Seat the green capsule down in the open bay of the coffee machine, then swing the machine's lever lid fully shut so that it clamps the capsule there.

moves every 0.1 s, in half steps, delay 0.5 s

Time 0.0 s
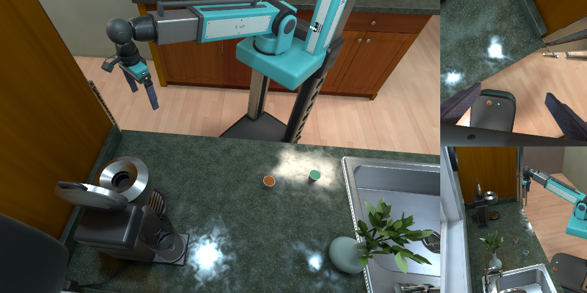C556 R426669418500600500428500570128e446605431

hold
R508502494
R523504489499500502500
R544506477499500504500
R564506469497500503500
R582506461497500503500
R592506456497500503500
R597506453
R599504454
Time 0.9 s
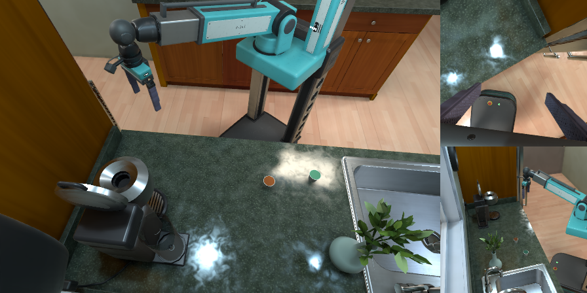C556 R431670416499600500428499570128e452606430

R599502454500500500500
R599502454
R599502454498500499500
R599502454
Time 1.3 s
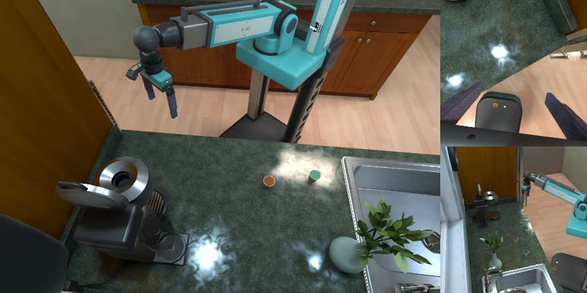C556 R449671407496600498428499570128e470607425

R599502454
R599502454
R600502457
R599502458
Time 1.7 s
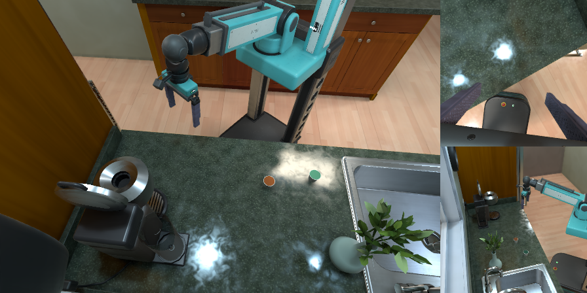C556 R471672397495600498429498570128e489608417

R599502458498500499500
R600502457498500499495
R601502459
R601502459498500499480
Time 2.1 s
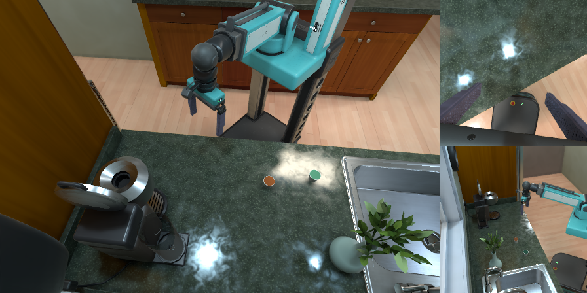C556 R492672387495600498429498570128e507609410

R601502461
R601502461498500499465
R602504462
R602506464497498501482
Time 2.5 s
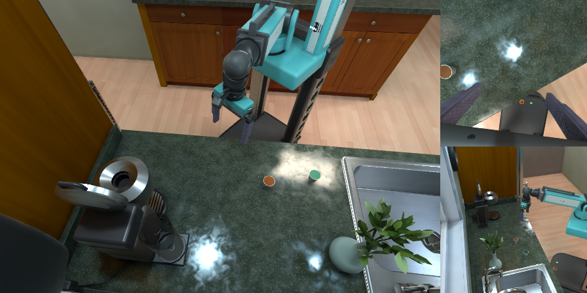C556 R514673378495600497429498570128e525609403

R602508464496498501500
R602508464496500499485
R602512464498500499500
R601518465498500499495
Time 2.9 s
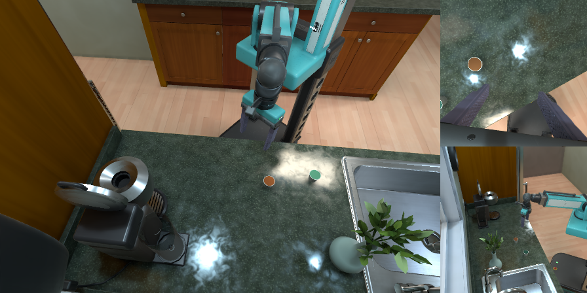C556 R535673370494600496429498570093e543609397

R599524465496500499500
R599528467496500501500
R592532468
R581536473
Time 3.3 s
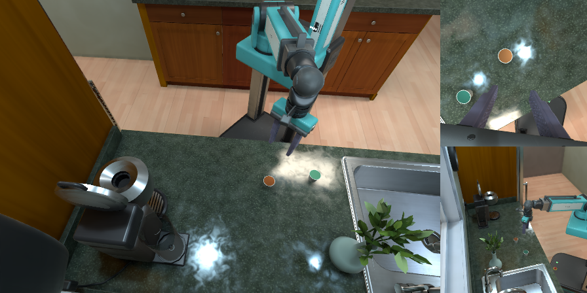C556 R557675362492600494429499570063e562611390

R560532479498500499500
R541524485
R522514491
R508506496
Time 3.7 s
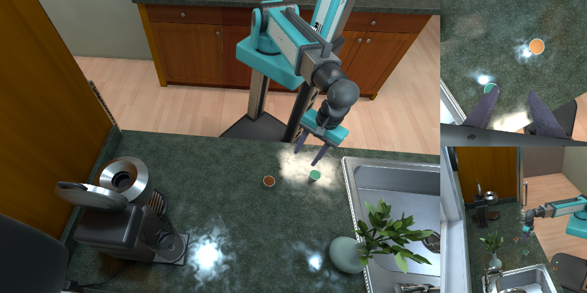C556 R578681355491599492429499570058e580616384

hold
hold
hold
R500502500
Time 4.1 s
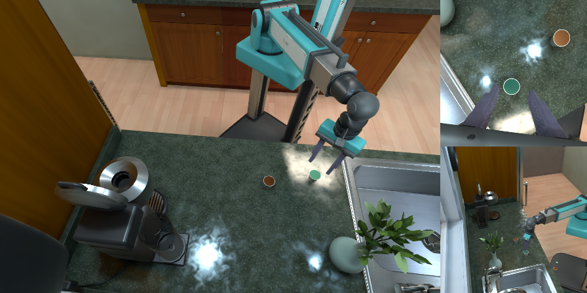C556 R588687351491599492429499570058e588620381

R498516499
R496532499
R495548496
R497558497500500500497
R498552499
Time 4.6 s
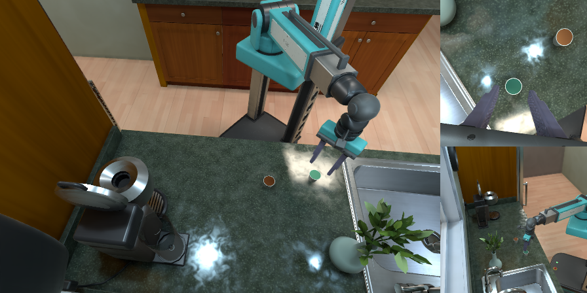C556 R588687351491599491429500570058e588621381

R498536499
R500518500
R500506500
R500500500500500500497
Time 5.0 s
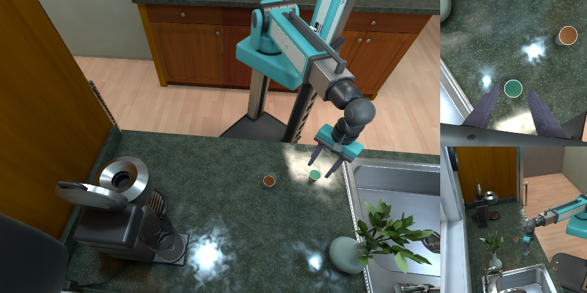C556 R587695351491599492429500570058e587628381

hold
R500500500500500500497
hold
R500500500500500500497
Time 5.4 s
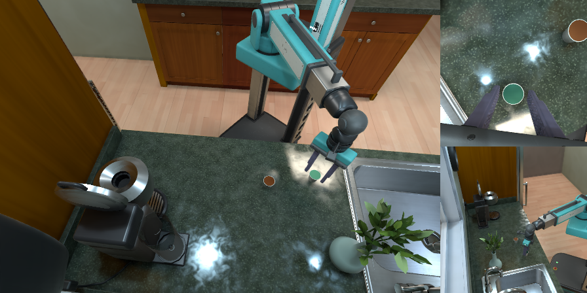C556 R587702351491599492429500570055e587633381

hold
R500498500500500500497
hold
R500500500500500500497
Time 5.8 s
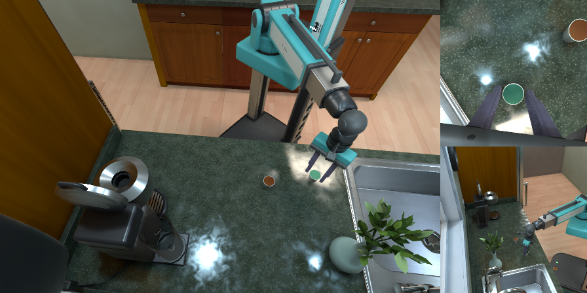C556 R587702351491599492429500570049e587633381

hold
R500500500500500500497
R496492499500498500500
R490478499
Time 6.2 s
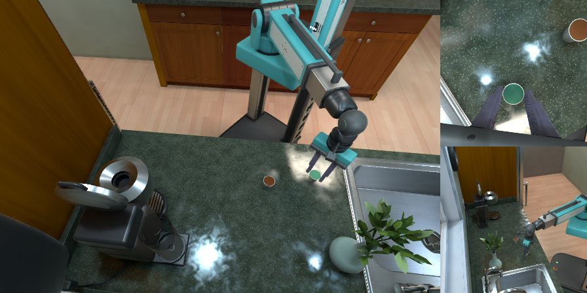C556 R587702351491599492429500570043e587633381

R479458495500496500500
R467438493500494500500
R453426490500492500500
R439420487497492501500
R429422486497490501500
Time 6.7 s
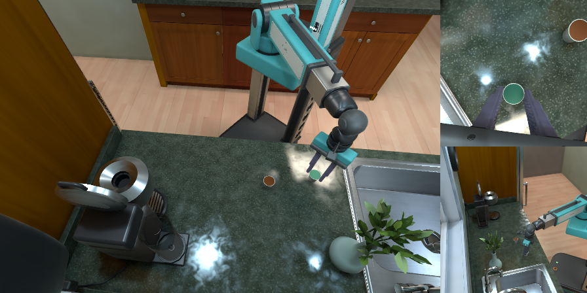C556 R587700351491599491428500570041e587631381

R423428484499490502500
R416434481499490502500
R412440480499488502500
R407446480499488502500
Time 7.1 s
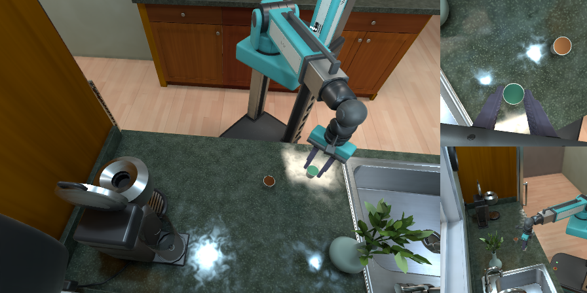C556 R579687349492599491425500566041e578618380

R405450482499488502500
R404454479499490502500
R402456478499490502500
R402456478499488502500
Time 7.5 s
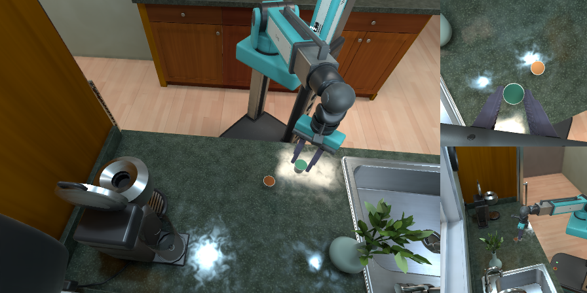C556 R562672345492599489420500560041e563606377

R401458480497488501500
R402458478497488501500
R402458478499488502500
R404458479499490502500
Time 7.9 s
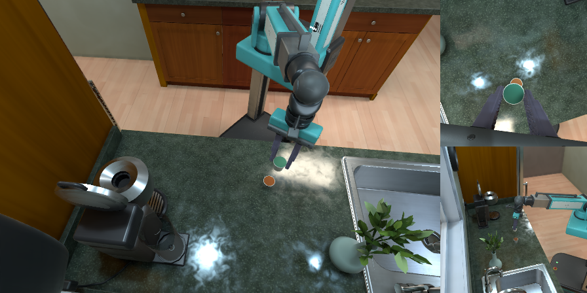C556 R541661341493599488415500553041e546597373

R404458479499490502500
R401458480497488503500
R401458480497488503500
R402460478499488502500
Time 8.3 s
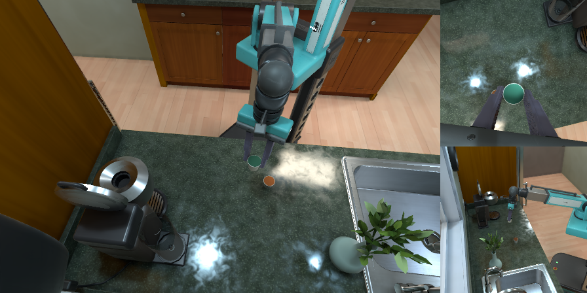C556 R520652337494599486411501545041e527589369

R402460478499488502500
R402462478497490501500
R399462480497490501500
R399466480499488502500
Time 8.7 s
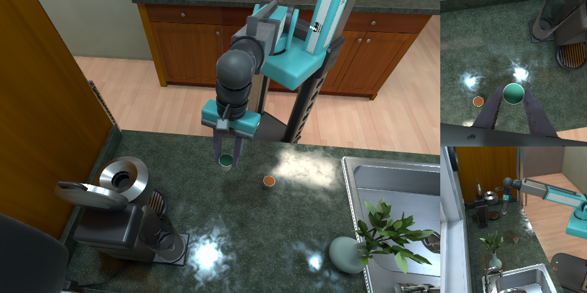C556 R499643332494599484407500537041e508581365

R398470477499488502500
R398474477497488501500
R395480478497488501500
R401486480497490501500
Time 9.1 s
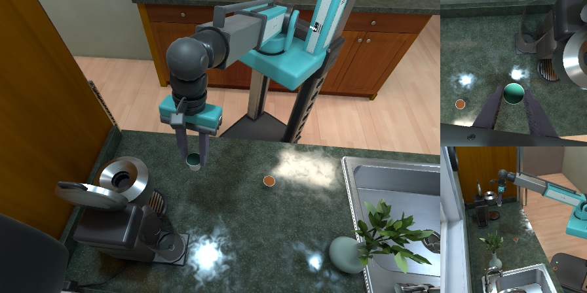C556 R478634328495598483404500529041e489573360

R409492481500490500500
R427498485500492500500
R447500488499494502500
R470500494
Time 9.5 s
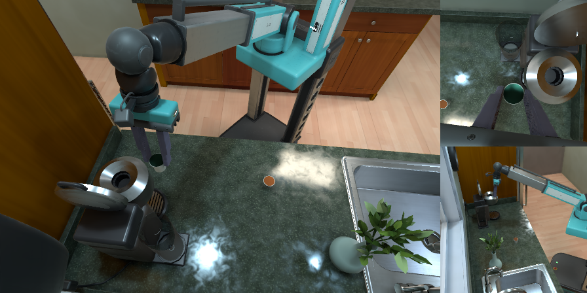C556 R456628323496598482402500520041e468568355

R488500498
hold
hold
hold
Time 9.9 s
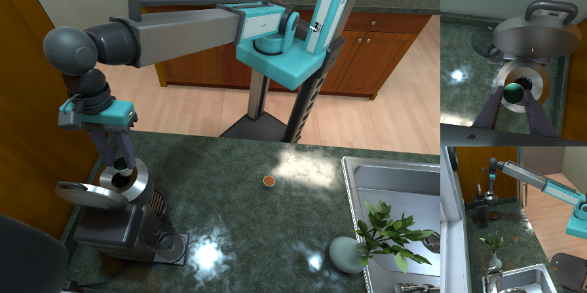C556 R438627320498598482401501513041e452567351

R499512497503500499500
R497526497504500499500
R495538496506500500500
R496542499506500500500
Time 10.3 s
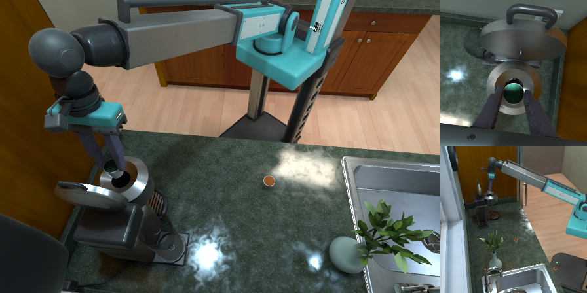C556 R435627319497598481401500513041e451567351

R498538499504500499500
R498534499503500499500
R499530497503500499500
R498526499
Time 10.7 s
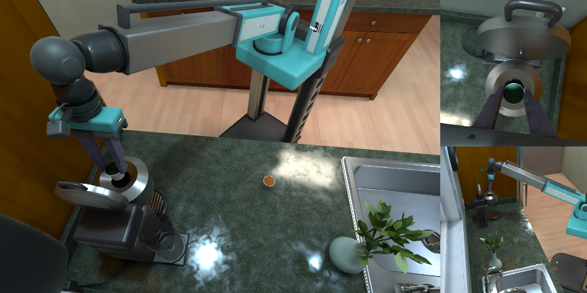C556 R435632319498599484401500513041e450571349

R500520500502500501500
R500516500502500501509
hold
R500504500
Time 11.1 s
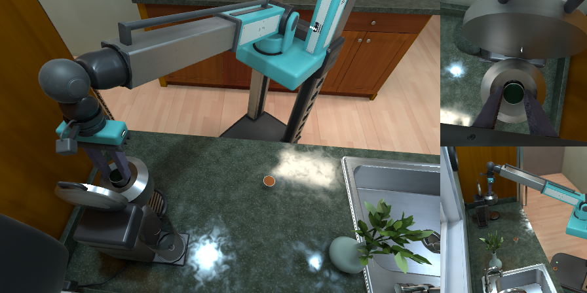C556 R435640318498599487401500513041e449577347

hold
hold
hold
hold
